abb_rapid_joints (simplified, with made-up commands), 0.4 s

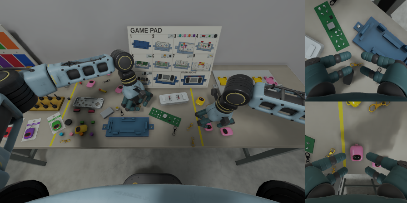R joints 69 71 -85 131 74 -83 148, 353 -239 814, 0 -1 -100, 5 -100 1, 38, tips 19 -27 111, 19 27 112, -19 27 112, -19 -27 111. L joints 78 31 -91 91 101 -80 5, 424 54 822, -29 -23 -93, -62 79 0, 18, tips 19 17 109, 19 -17 109, -19 -16 109, -19 16 109. Torso joints 632. Base. Head 0 56. Camera 124 -1 1320, 56 0 -83, 0 -100 0
T_ROB_R: MoveAbsJ [68.8,70.8,-85.4,130.9,74.2,-83.3,147.8], v10, fine, tool0;
T_ROB_R: g_MoveTo 38.1;
T_ROB_R: Set_thumb [18.6,-27.1,111.4];
T_ROB_R: Set_index [18.6,27.2,111.6];
T_ROB_R: Set_middle [-18.6,27.3,111.8];
T_ROB_R: Set_ring [-18.6,-26.6,111.3];
T_ROB_L: MoveAbsJ [78.1,31.2,-90.9,91.0,101.4,-80.5,5.4], v10, fine, tool0;
T_ROB_L: g_MoveTo 17.6;
T_ROB_L: Set_thumb [18.6,16.8,108.8];
T_ROB_L: Set_index [18.6,-17.0,109.1];
T_ROB_L: Set_middle [-18.6,-16.3,108.9];
T_ROB_L: Set_ring [-18.6,16.3,108.9];
Set_torso [632.5];
Set_base [0.0,0.0,0.0];
Set_head [0.0,56.1];

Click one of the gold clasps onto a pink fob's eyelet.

T_ROB_R: g_MoveTo 37.6;
T_ROB_R: Set_thumb [18.5,-26.7,110.6];
T_ROB_R: Set_index [18.6,26.8,110.9];
T_ROB_R: Set_middle [-18.6,27.4,111.9];
T_ROB_R: Set_ring [-18.6,-26.9,111.4];
T_ROB_L: MoveAbsJ [75.4,30.2,-92.8,88.7,97.7,-78.4,1.1], v80, fine, tool0;
T_ROB_L: g_MoveTo 17.5;
T_ROB_L: Set_thumb [18.6,16.8,108.9];
T_ROB_L: Set_index [18.6,-16.8,109.1];
T_ROB_L: Set_middle [-18.6,-15.9,109.0];
T_ROB_L: Set_ring [-18.6,15.9,109.0];
Set_base [-0.2,0.1,0.0];
Set_head [-0.1,56.0];
